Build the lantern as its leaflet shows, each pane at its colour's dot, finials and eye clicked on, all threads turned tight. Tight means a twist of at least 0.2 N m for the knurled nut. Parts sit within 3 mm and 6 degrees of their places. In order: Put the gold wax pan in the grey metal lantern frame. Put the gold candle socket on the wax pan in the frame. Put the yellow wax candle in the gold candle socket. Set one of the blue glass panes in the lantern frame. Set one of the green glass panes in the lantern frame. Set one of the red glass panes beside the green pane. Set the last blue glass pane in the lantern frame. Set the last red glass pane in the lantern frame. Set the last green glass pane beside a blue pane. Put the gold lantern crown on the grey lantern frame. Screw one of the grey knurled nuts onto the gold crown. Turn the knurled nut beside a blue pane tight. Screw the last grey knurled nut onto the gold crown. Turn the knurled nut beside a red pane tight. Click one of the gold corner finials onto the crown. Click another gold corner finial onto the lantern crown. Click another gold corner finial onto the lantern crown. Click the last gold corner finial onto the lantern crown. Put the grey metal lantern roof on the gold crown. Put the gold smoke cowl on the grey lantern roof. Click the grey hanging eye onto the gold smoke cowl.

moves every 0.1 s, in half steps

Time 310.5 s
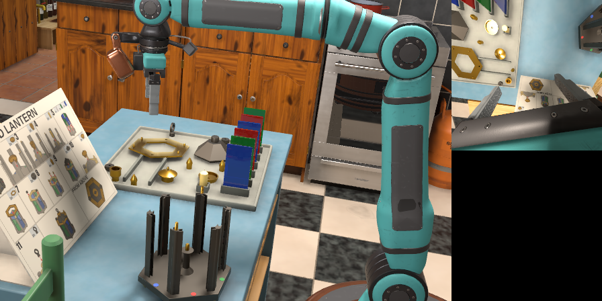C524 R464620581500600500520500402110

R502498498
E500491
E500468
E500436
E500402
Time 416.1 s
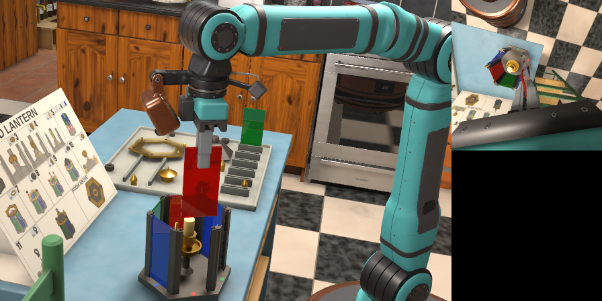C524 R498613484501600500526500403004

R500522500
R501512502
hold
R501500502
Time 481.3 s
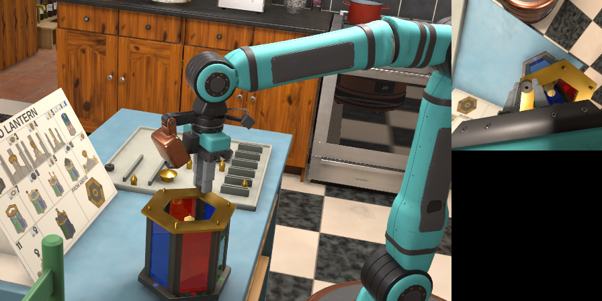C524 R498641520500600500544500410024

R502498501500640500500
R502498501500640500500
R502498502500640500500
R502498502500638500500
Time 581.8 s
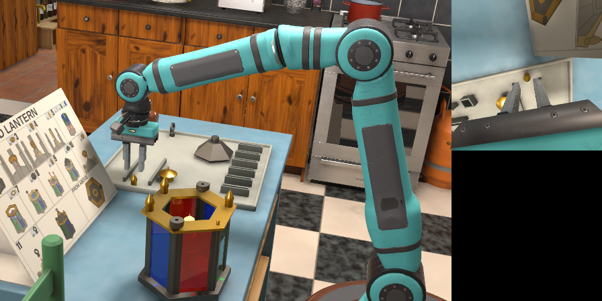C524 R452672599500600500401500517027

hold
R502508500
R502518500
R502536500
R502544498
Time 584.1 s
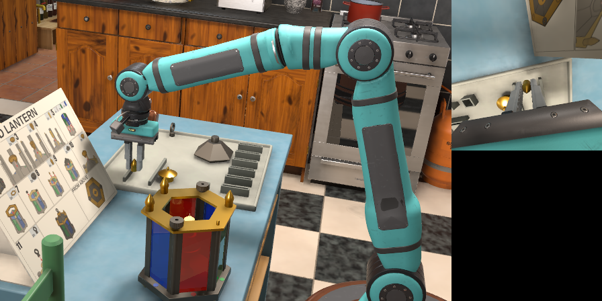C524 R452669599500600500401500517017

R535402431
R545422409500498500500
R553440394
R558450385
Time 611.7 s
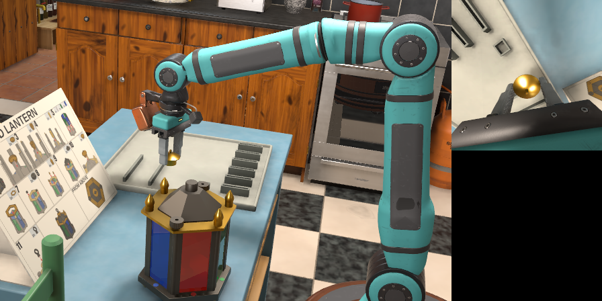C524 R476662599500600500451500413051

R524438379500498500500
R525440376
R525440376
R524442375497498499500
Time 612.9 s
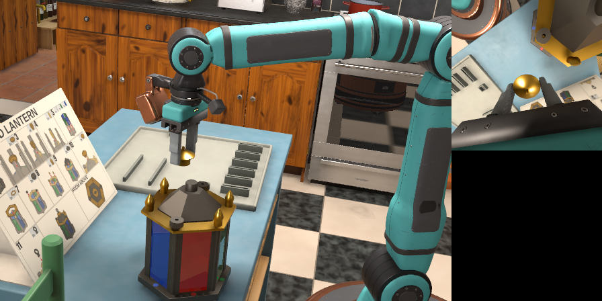C524 R487633537500600501454501411051

R523442375497498499500
R524444375
R524446375497498499500
R523452378
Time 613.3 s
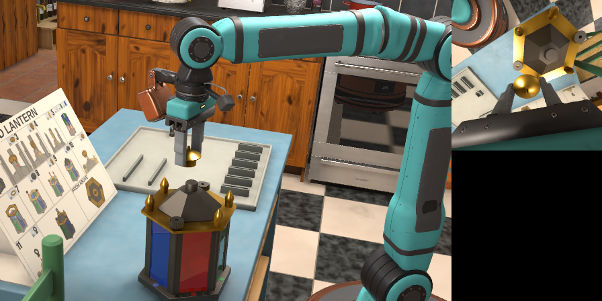C524 R490624516500600500455500411051

R521472395497498499500
R516494420
R508512453
R505520478
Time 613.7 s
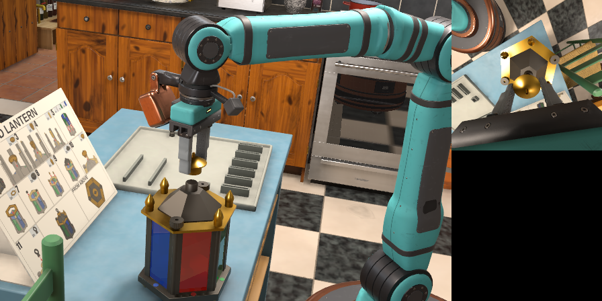C524 R493622502500600500456500410051

R501516493
R502510499
hold
hold
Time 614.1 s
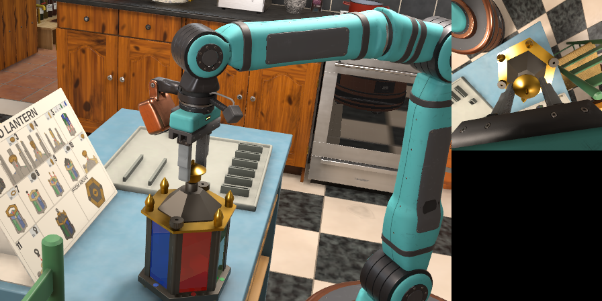C524 R493624500501600499456500410051

hold
hold
hold
R502498504
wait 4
R501498502
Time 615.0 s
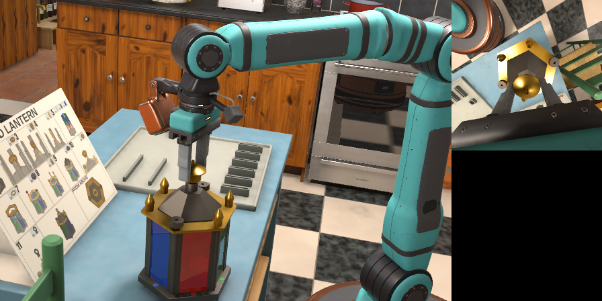C524 R493624501500600499456500410051

R502502504501500502500
R502506504
R504510503
R503512501
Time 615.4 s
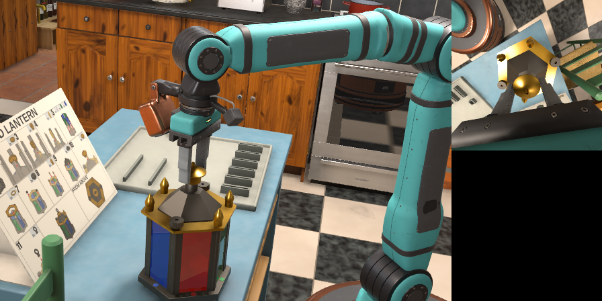C524 R493626501500600500456500410051

R503512501
R503512501
R503512501
R501512502
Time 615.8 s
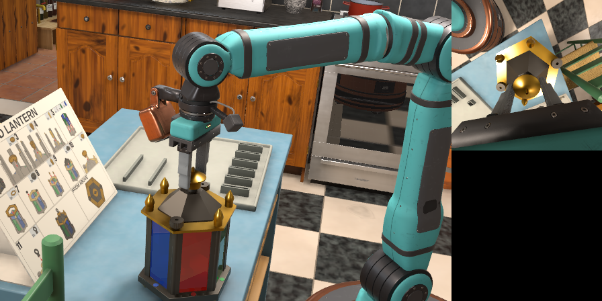C524 R493628501500600500456500410051

R500512500
R501508502
hold
R503500501
hold
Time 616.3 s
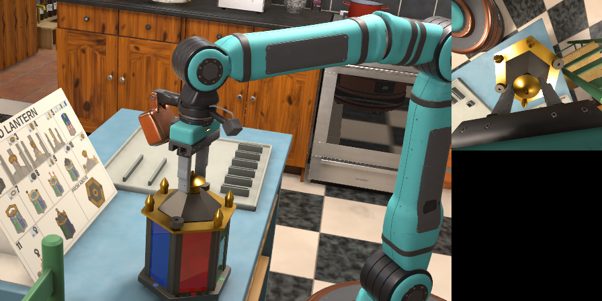C524 R493630501500600500456500410051

hold
hold
R501498502500500500512
hold
hold
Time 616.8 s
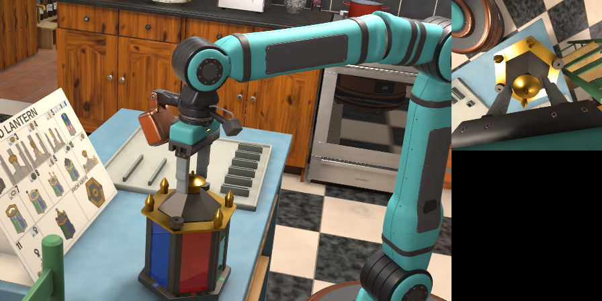C524 R493630501500600500456500410063

hold
R503498501
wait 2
R503480501
R501458502
R501428502
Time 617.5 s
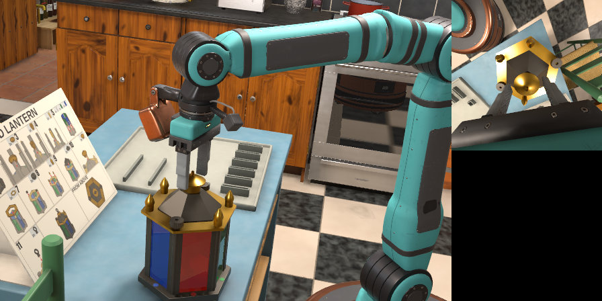C524 R493626501500600500456500410063

R501412506
R498416537500508500500
R493434572500516500460
R490468608500522500460
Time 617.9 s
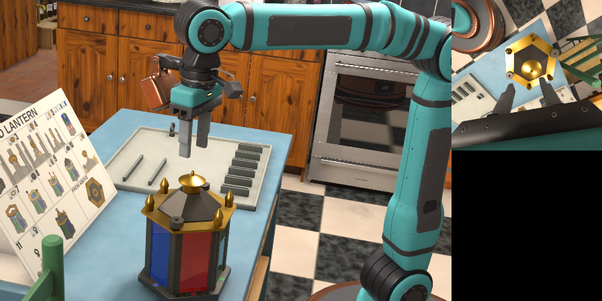C524 R492614508500600500451500413040

R486498626500526500468
R485520634500528500500
R484528636500528500500
R485532635501528502500
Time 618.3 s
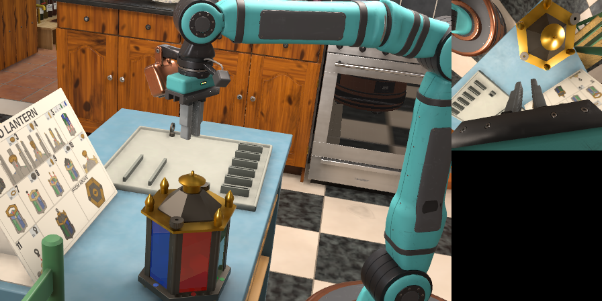C524 R489617530500600499438499422019

R485532635503528500500
R487534635503530500500
R487534635503530500500
R484534636501528501500
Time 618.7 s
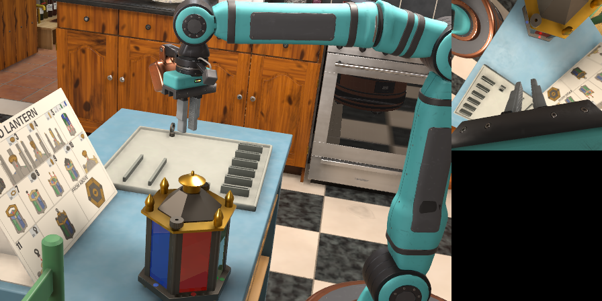C524 R487622552500600499425499433019

R483534635501528501500
R485534634503528500500
R486534634503530500500
R486534635503530500500
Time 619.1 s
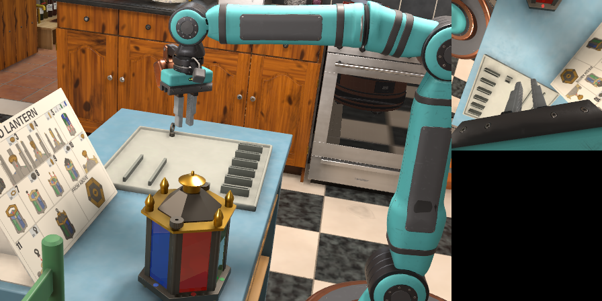C524 R484628575500600499415499447019

R487534635502528501500
R486534636502528501500
R485534636502528501500
R484534635503530499500
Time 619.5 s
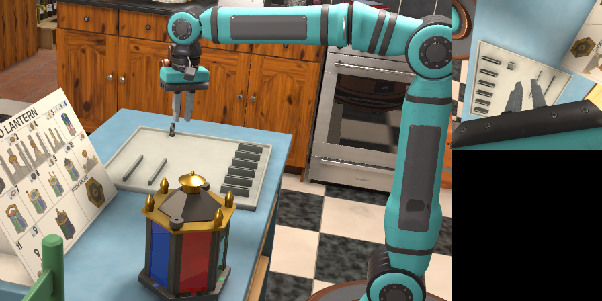C524 R481634597499600499408499461019

R484534633503530499500
R484534633503530499500
R485532635502528501500
R486532633502528501500
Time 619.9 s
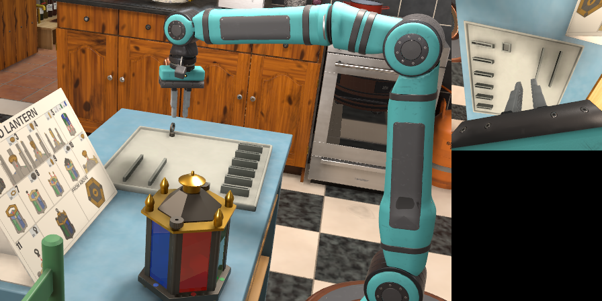C524 R478640620500600499403500478019

R485534632502528500500
R484534634502528500500
R486534633502530500500
R485532633502530500500
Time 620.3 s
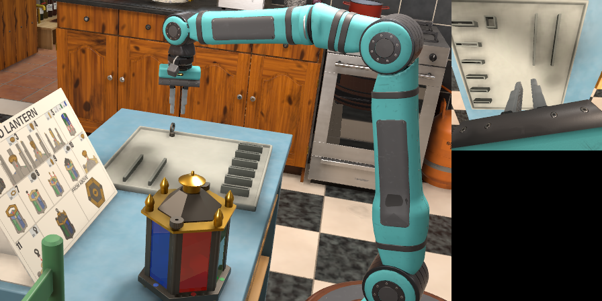C524 R475646642500600499400500494019

R485532633502530500500
R485534634502528500500
R485534634502528500500
R485534633502528500500
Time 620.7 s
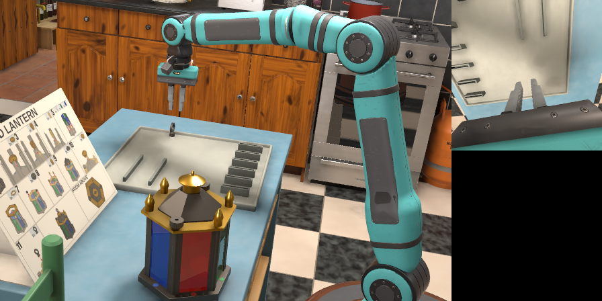C524 R473651665500600500401500511019

R484536632502528500500
R486546627502528500500
R488558616500526500500
R492562586500520500500
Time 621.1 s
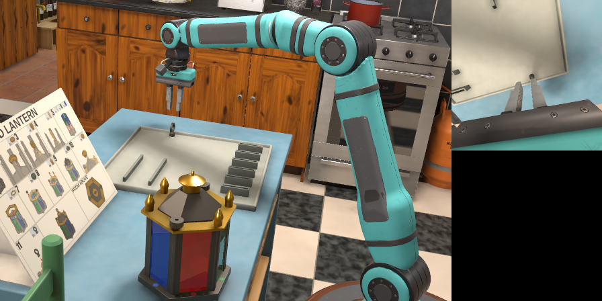C524 R470660686500600499404500527019

R496560555
R500546527502506499500
R502532512
R501520504
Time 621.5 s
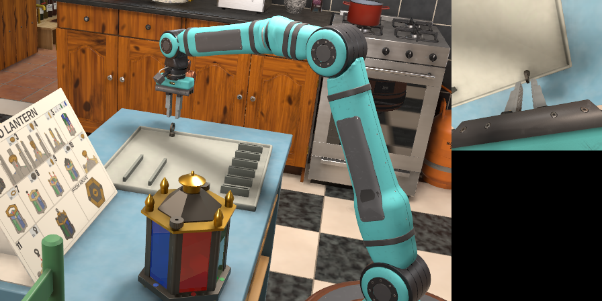C524 R469668691500600500405501530019

R502512499
hold
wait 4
R501496497
R501496496
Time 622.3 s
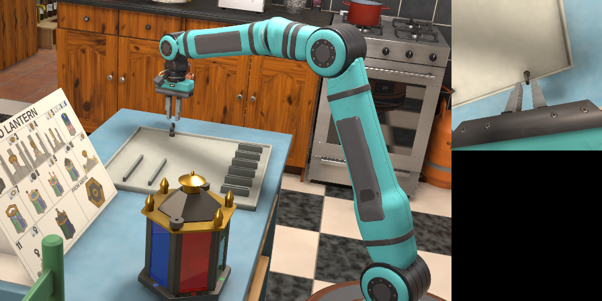C524 R469669691500600500405500530019

hold
hold
hold
R502506499501496502500
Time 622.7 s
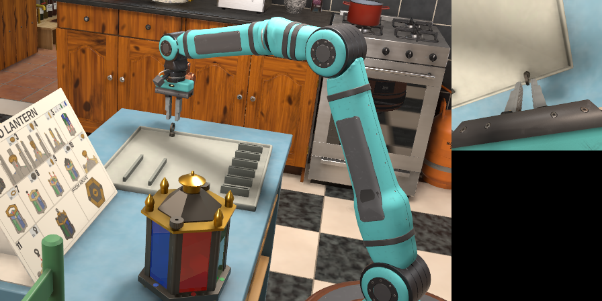C524 R469669691500600500405500530019

R502516499501492502500
R504532499500492500500
R502542499
R502540499500498500500
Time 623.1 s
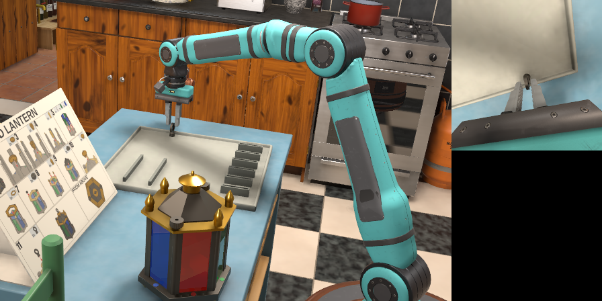C524 R469675691500600500404500527019

R501532498
R503518497
hold
R502502499
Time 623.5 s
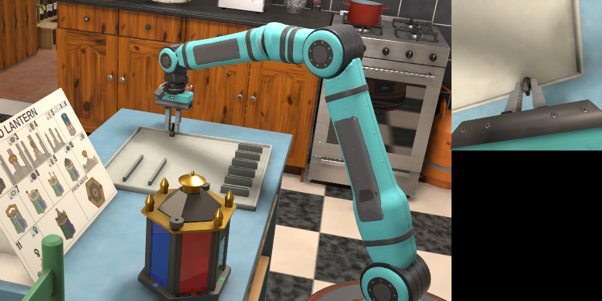C524 R469679691500600500404500526019

hold
R502498499500500500482
hold
hold
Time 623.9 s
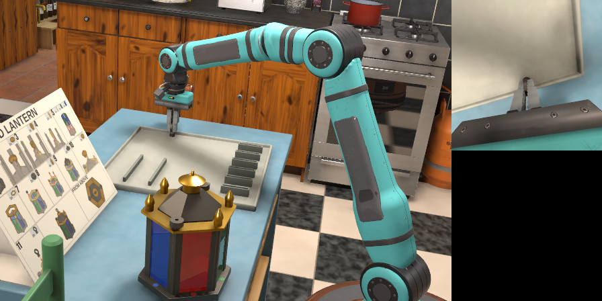C524 R469679691500600500404500526006

hold
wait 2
R502478499
R501456498
R502426493
